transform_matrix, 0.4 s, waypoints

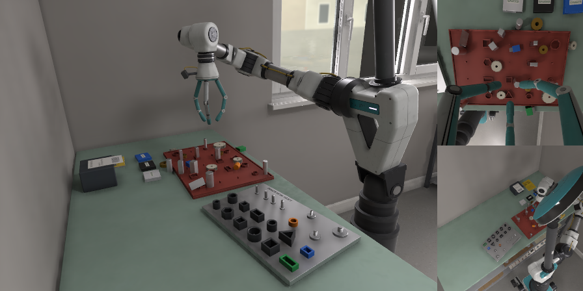R 523 -302 1024, 0 0 -100, -42 -91 0, 40, tips 0 -26 199, 23 13 199, -23 13 199. Base. Camera 806 703 1301, -28 -90 -34, -95 31 -5
matrix: 0.909 -0.418 -0.004 0.523 -0.418 -0.909 0.001 -0.302 -0.004 0.000 -1.000 1.024; gripper: 0.040; thumb: 0.000 -0.026 0.199; index: 0.023 0.013 0.199; middle: -0.023 0.013 0.199
base: 0.000 0.000 0.000

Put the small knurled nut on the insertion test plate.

matrix: 0.993 0.117 -0.005 0.503 0.117 -0.993 0.001 -0.330 -0.005 -0.001 -1.000 0.993; gripper: 0.018; thumb: 0.000 -0.019 0.199; index: 0.015 0.009 0.198; middle: -0.015 0.009 0.198
